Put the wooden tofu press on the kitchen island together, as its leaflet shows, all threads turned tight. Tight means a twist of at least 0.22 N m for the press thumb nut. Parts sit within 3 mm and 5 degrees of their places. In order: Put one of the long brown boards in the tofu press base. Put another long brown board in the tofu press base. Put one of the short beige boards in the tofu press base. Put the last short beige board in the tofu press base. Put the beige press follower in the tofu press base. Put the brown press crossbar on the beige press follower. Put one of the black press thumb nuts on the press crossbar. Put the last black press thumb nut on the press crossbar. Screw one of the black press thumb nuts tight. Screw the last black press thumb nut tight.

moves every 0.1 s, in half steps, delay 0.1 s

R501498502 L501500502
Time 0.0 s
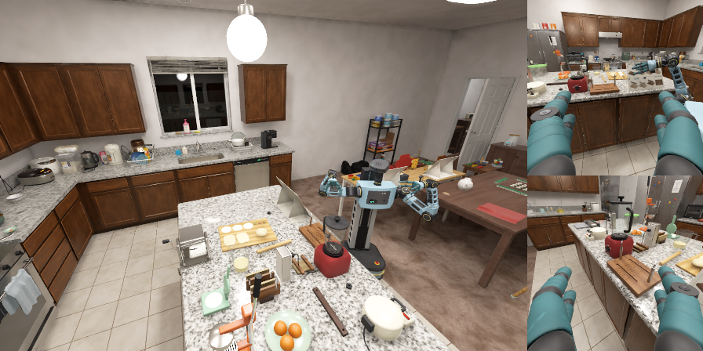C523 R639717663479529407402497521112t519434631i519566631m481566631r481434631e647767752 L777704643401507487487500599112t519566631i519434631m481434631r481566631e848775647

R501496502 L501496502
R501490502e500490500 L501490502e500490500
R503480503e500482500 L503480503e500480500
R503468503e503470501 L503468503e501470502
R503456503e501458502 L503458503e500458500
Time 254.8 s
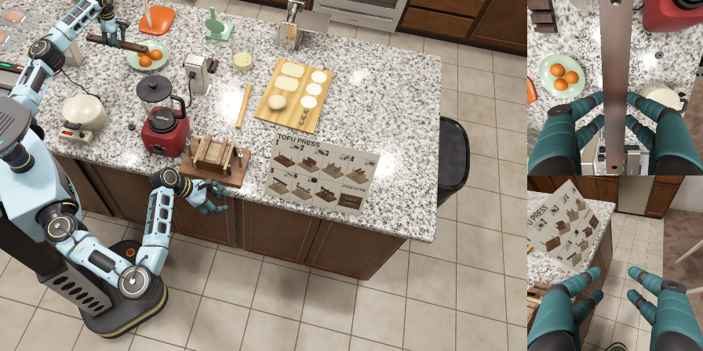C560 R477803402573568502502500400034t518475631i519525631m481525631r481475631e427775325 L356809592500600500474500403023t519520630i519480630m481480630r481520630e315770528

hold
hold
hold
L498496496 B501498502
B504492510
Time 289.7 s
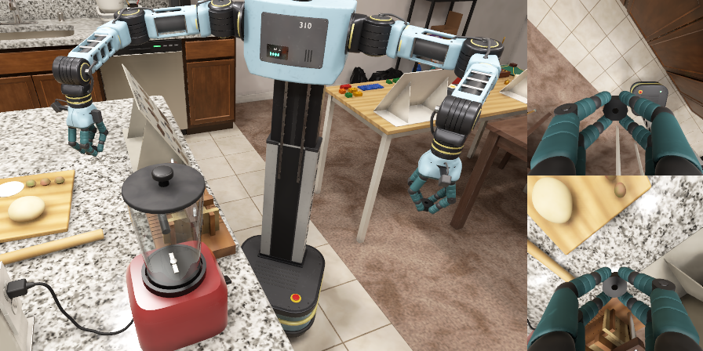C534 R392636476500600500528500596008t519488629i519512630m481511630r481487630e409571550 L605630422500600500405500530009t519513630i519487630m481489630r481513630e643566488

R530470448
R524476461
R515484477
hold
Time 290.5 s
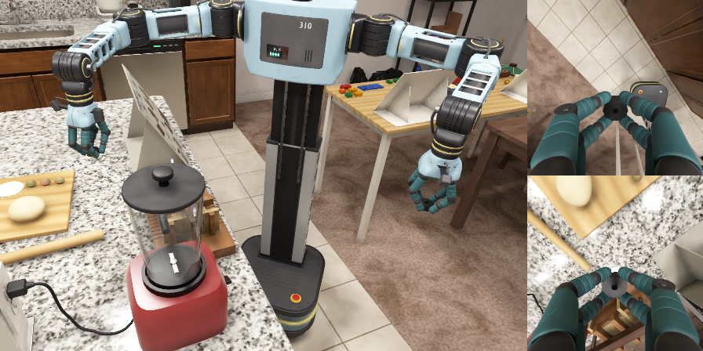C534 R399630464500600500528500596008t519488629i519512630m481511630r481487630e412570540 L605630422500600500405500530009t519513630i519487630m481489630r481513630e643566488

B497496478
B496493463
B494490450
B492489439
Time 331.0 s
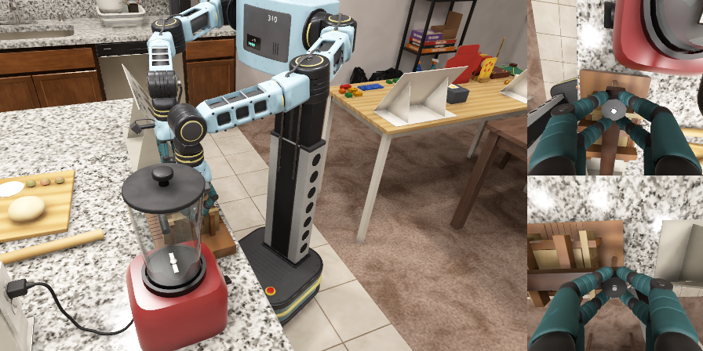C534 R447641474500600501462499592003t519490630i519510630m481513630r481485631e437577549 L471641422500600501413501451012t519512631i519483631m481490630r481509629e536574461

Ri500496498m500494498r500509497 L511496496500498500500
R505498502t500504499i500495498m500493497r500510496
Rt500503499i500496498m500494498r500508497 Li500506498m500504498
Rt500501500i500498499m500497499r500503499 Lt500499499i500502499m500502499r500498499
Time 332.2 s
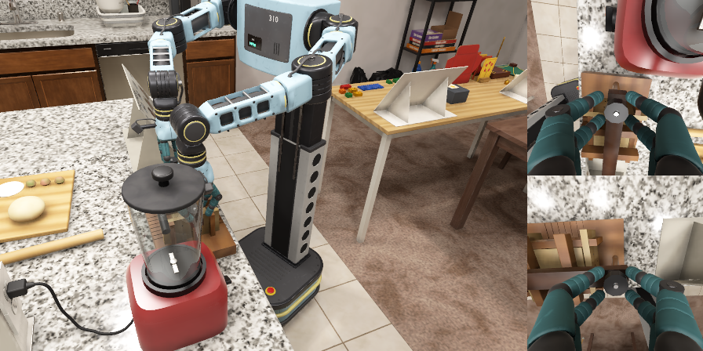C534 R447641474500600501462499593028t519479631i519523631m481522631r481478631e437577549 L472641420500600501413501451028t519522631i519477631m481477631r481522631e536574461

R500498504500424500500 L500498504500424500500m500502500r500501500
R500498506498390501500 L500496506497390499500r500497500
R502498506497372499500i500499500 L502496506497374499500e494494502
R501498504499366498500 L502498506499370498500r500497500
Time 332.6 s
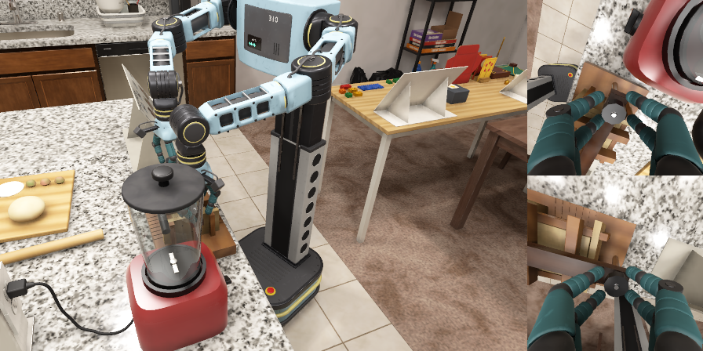C534 R447641474500600501427499569027t519479631i519522631m481522631r481478631e437576549 L472641420500600500441501419027t519522631i519478631m481478631r481524631e536574461

R500498504499364498500 L501498504500368500500
R499500503500364500500 L501498504500368500500
R500500504499364498500 L501498504500368500500
R501498504499364498500 L501498504500368500500m500501500
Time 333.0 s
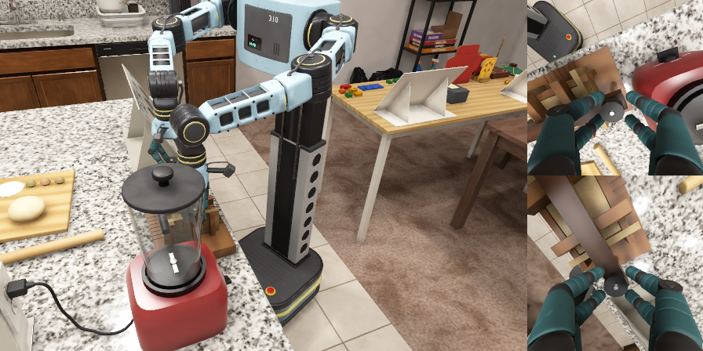C534 R447641474500600501400500498027t519479631i519522631m481522631r481478631e437576549 L472641420500600500512500401027t519522631i519478631m481478631r481522631e536573461

R501498504499368498500 L501498504500368500500
R501498504500400500500 L501498504499368498500
R500498504500442500500 L503498503499368498500
R500498504 L502498506499368498500
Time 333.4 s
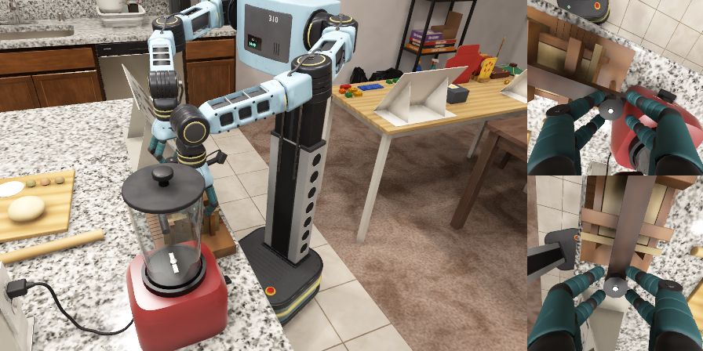C534 R447641474500600501423501436027t519479631i519522631m481522631r481478631e437575549 L472641420500600500577500436027t519522631i519478631m481478631r481522631e536573461

Rt500503500i500496500m500496500r500503500 L502498506500370500500t500497500i500499500m500503500r500497500
Rt500505500i500494500m500495500r500504500 L501498504500400500500t500491500m500505500r500490500
Rm500495500r500504500 Lt500496500r500496500
Rt500505500i500494500m500495500r500504500 L501498504500476500500t500496500m500505500r500495500
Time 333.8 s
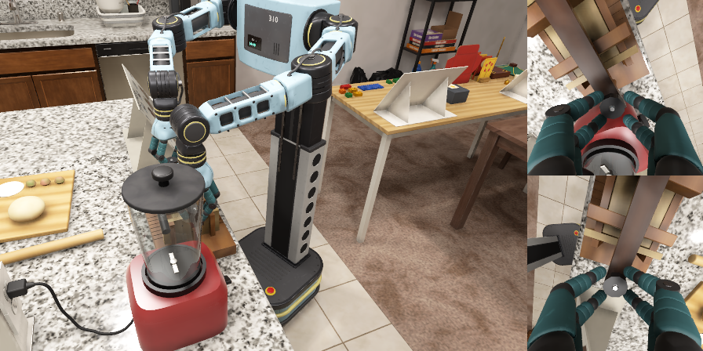C534 R447641474500600501427501431020t519482631i519518631m481518631r481481631e437575549 L472641420500600501600500497023t519517631i519477631m481481631r481517631e536573461

Rt500505500m500495500r500504500 Lt500501500m500505500r500496500
Rr500504500 Lt500499500i500501500m500501500r500498500
Rt499500500i500498499m500498499r500501500 Lt500497499i500505499m500504498r500496498
Rt500502499i500494497m500493497r500505498 Lt500496499i500506499
R501500504500502500500i500495498 L501498504500504500500m500503499r500497499
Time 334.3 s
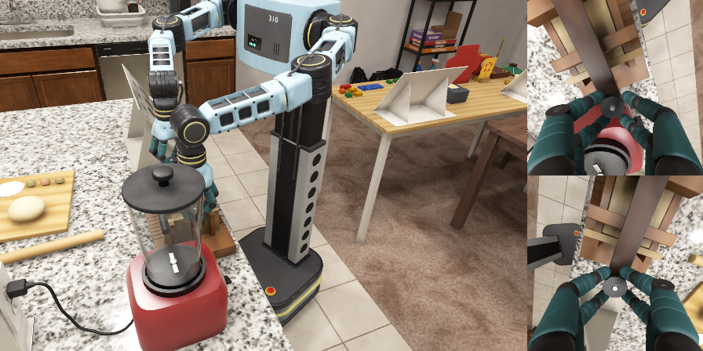C534 R447641474500600501427501431010t518486631i519513631m481516632r481484631e437575549 L472641420500600501600500503021t519516631i519478631m481486630r481513630e536573461

R501500504500534500500t500502499m500494498r500504499 L501498504500538500500
R501498504498576501500i500497499m500494498r500504499 L501498504500584500500
R501498504498610501500t500502499i500496499m500493498r500505498 L503498503500620500500
R502498506500628500500t500503499i500495498m500492497r500506498 L504498505500638500500i500506499m500502500r500498500
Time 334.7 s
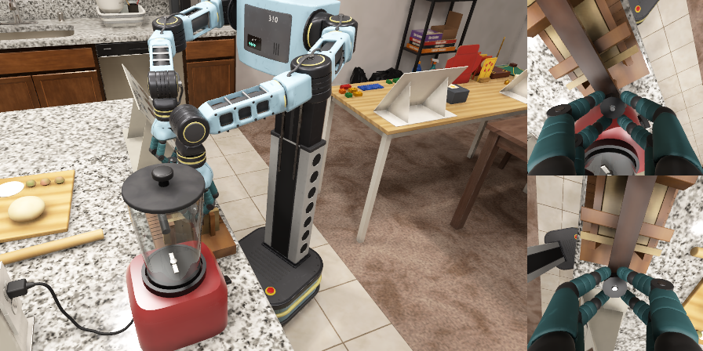C534 R447641474500600501417501444007t519487630i519510630m481515631r481485631e437575549 L472641420500600501599500485020t519515631i519479631m481488630r481511630e536573461

R502498506500632500500i500495498m500491497r500507498 L504498505501644502500t500497499i500507498m500503499r500497499
R502498506501634502500t500503498i500494497m500490496r500508497 L504498505501646502500t500497499i500509498m500504499r500497499
R504498505501634502500t500503499i500494498 L506498504501646502500t500497499i500509497m500504498r500497498
R504498505501636502500t500504499i500494498m500489496r500508497e507510497 L506498504498646501500t500497499i500510497m500504498r500497498
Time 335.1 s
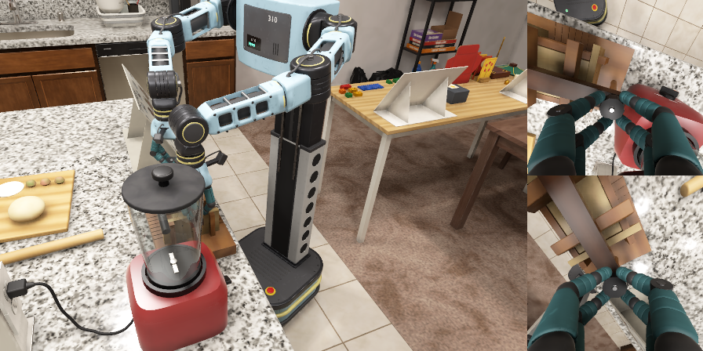C534 R447642474500600501401500514004t519489630i519509629m481515631r481486630e437576550 L471641420500600501558501419017t519513630i519480631m481490629r481509629e536573461

R504498505501636502500 L508496505498646501500t500496499i500508497r500497499
R504498505501636502500 L508496503500646500500i500509498m500504499
R505498502501634502500 L510496503500646500500r500497500
R505498502501632502500 L509496501500644500500t499496499
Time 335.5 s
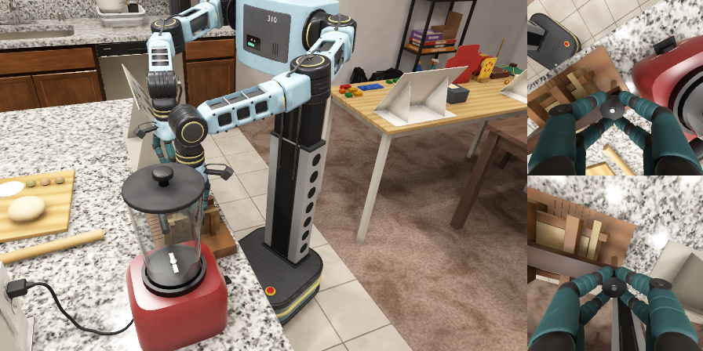C534 R447642474500600501439500579002t519490630i519508629m481514631r481486630e437577550 L471641421500600501479501402014t519512630i519482630m481491629r481507628e536573461

R503498503501600502500 L509498501501610502500m500504498r500497499
R503498503501558502500 L510498498500564500500t500495498i500509497m500505498r500496498
hold
R503498503500508500500t499500500i500498499m500493498r500505498
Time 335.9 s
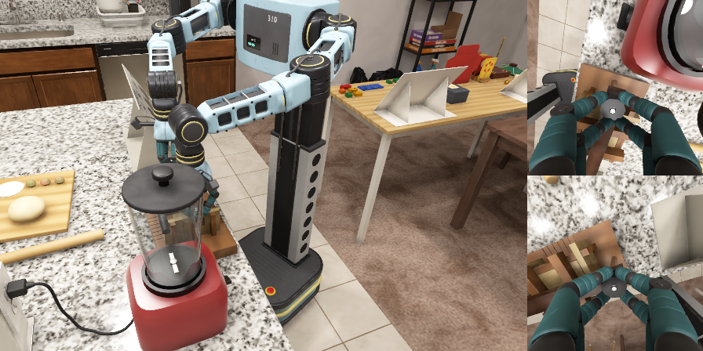C534 R447642474500600501495499600002t519490630i519508629m481514631r481486630e437577549 L471641421500600501423501436013t519512630i519483631m481492629r481506629e536574461

hold
hold
hold
R504498500
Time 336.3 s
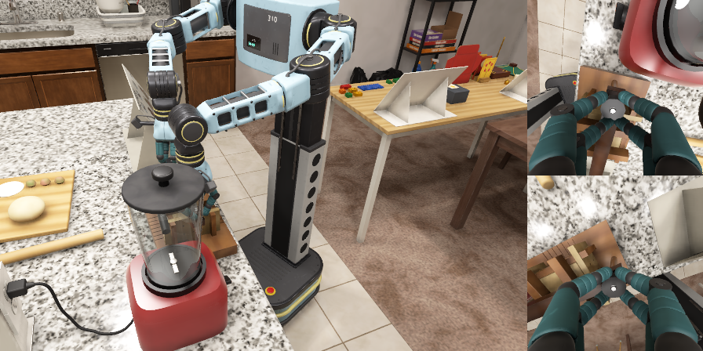C534 R447642474501600501499499600003t519489630i519508629m481513631r481485630e437577550 L471641421501600501421501439013t519512630i519483630m481492629r481506628e536574461

Lt499495499i500507498m500504499r500497499
Rt500499500i500501500m500496498r500504499 Lt500498499i500503499m500501499r500499499
Rt500495501i500507501m500502500r500499500 Lt500501500i500499500m500499500r500501500
Rt500491501i500512502m500507500r500494501 Lt500503500i500497500m500497500r500503500
Rt500490501i500513502m500508500r500494501 Lt500505500i500495500m500495500r500505500
Rt500491501r500494501 Lt500508500i500492500m500488501r500512501
Rt500496500i500505500r500496500 Li500492500m500486501r500515502
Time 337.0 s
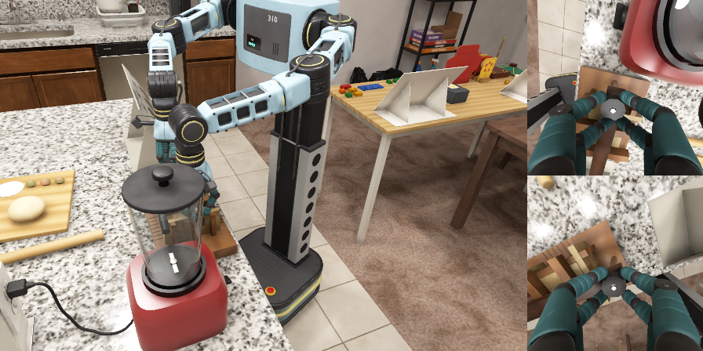C534 R447641474501600501499499600022t519480631i519519631m481520631r481480631e437577549 L471641421501600501421501439021t519516630i519479631m481489629r481510629e536574461

Rt500499500i500502500m500501500r500499500 Li500498500m500486501r500515502
R503498503500496500500t500501500 L504498500501496502500t499501501i500503500m500489501r500508502
R501498504498462501500 L501498504500462500500r500501501
R500498504498414501500 L500496506498418501500m500501501
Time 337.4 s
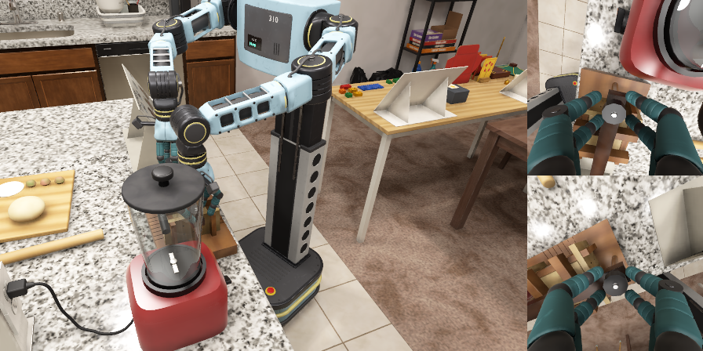C534 R448641474500600501498499600028t519478631i519522631m481522631r481478631e438577549 L472641420501600501421501439030t519521631i519475631m481476630r481524631e536574461

R498498505500376500500 L500496506497380499500m500504500
R500498504499358498500 L502496506498364501500m500505500
R501498504499352498500 L503498503500358500500r500499500
R501498504499350498500 L503498503500356500500e493496503
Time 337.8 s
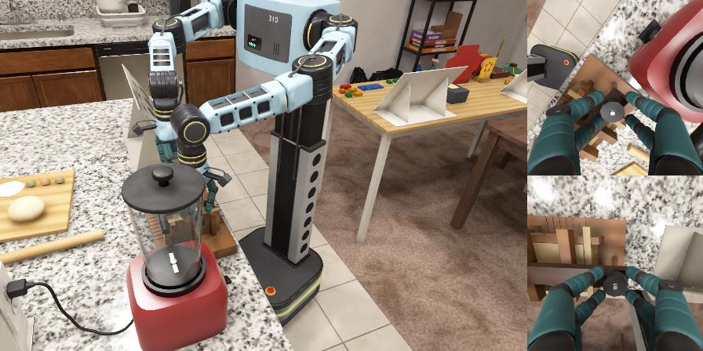C534 R447641474500600501444499583027t519478631i519522631m481522631r481479631e437577549 L472641420500600500465500406027t518521631i519478631m481477631r481522631e537573461

R501498504499350498500 L501498504500354500500
R499498503499350498500 L501498504499354498500
R500498504499350498500 L502498506500354500500
R501498504499350498500 L502498506500356500500
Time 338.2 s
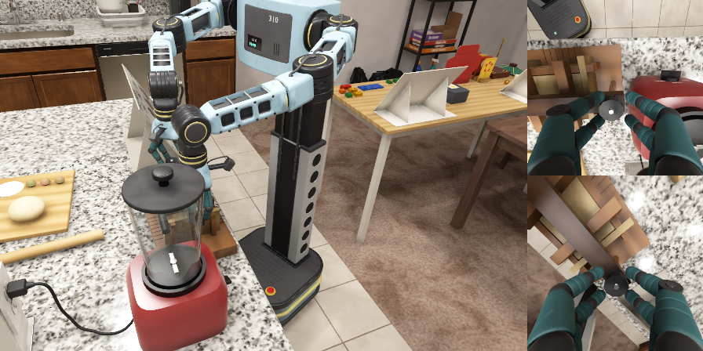C534 R447641474500600501401500512027t519478631i519522631m481522631r481479631e437576549 L472641420500600500546500411027t518521631i519478631m481478631r481522631e537573461

R501500504499350498500 L504498505500356500500
R501500504499352498500t500504500i500496500m500497500r500504500 L503498503500358500500t500496500i500503500m500503500r500497500
R501498504499388498500t500505500i500495500m500495500r500505500 L501498504500392500500t500494500i500509500m500505500r500495500
R500498504499434498500t500505500i500495500r500505500 L501498504500436500500i500499500
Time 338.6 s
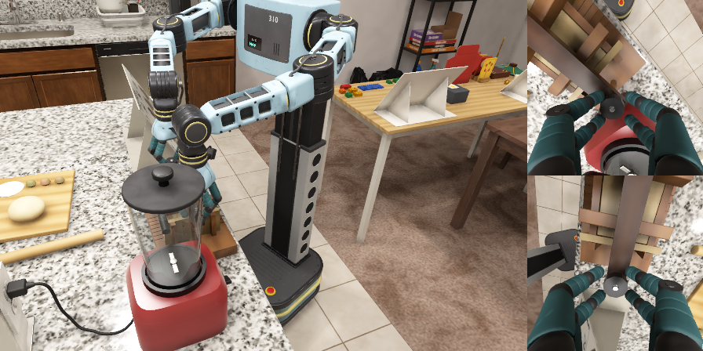C534 R447642474500600501426501433026t519479631i519521631m481521631r481479631e438576549 L473641420500600500596500473026t518520631i519478631m481479631r481521631e537573460

Rt500505500i500495500m500495500r500505500 Lt500495500i500498500m500505500r500495500
Rt500505500i500495500m500495500r500505500 Lt500499500m500505500r500495500
Rt500501500i500499500m500499500r500501500 Lt500498499i500502500m500501500r500499500
Rt500504498i500494498m500494498r500506498 Lt500496498i500508498m500504498r500496498
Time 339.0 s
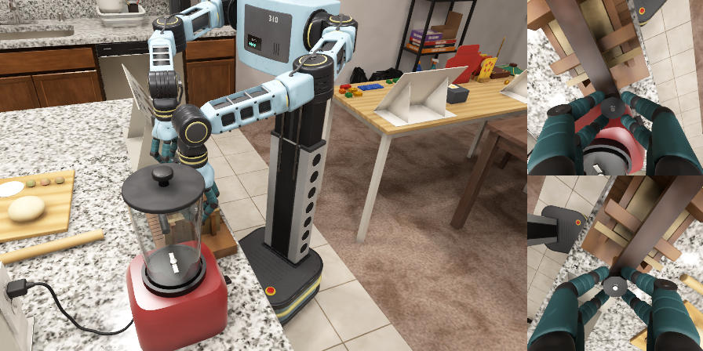C534 R447641474501600501449501414013t519485631i519515631m481516631r481485631e437575549 L473641420500600501600500501021t518515632i519478631m481485631r481515631e537573460

Rt500504498i500494497m500493497r500507497 Li500507499m500502499
R501498504498504501500t500502499i500496498m500496498r500505498 L500498504500504500500t500496499m500503499
R501498502499538503500t500502499i500497499m500495498r500505498 L501498504500538500500
R501498504501584502500t500503499i500496499r500506498 L501498504500582500500r500499500
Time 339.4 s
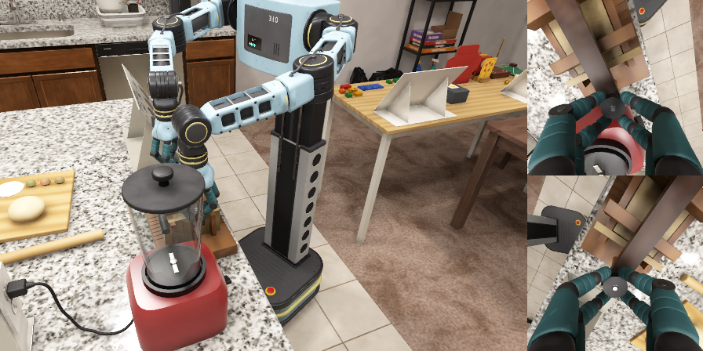C534 R447642474500600501447501415008t519487630i519512630m481514630r481487631e437576549 L473641420500600501600500499018t518515631i519480631m481488630r481512629e537573460

R501498504501620502500m500493498 L501498504500620500500
R501498504500638500500t500504499i500495499r500507498 L501498504500638500500t500496499i500506498r500499500
R501498504498644501500t500504499i500494498m500491497r500508497 L501498504500644500500i500508498m500502499r500498500
R501498504498646501500t500505499m500490497r500509497 L503498503500646500500t500496498i500509497m500504498r500497499
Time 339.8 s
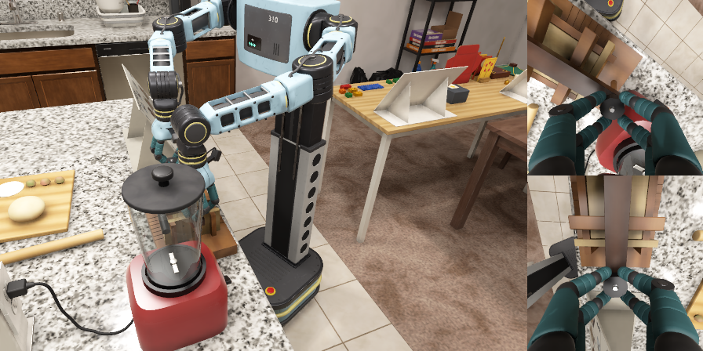C534 R447642474500600501403500475007t519488630i519511630m481514630r481487631e437576549 L472641420500600501572500431016t519512631i519480631m481488630r481511629e537573461

R501498504501646502500 L504498505500646500500i500510497m500505498r500497499
R501498504501646502500 L506498504500646500500t500496499i500510497m500506498r500496499
R501498504501648502500 L508498503501646502500t500496499i500510497
R501498504501648502500t499504498m500492497r500508497 L509498501501646502500m500505498r500497499
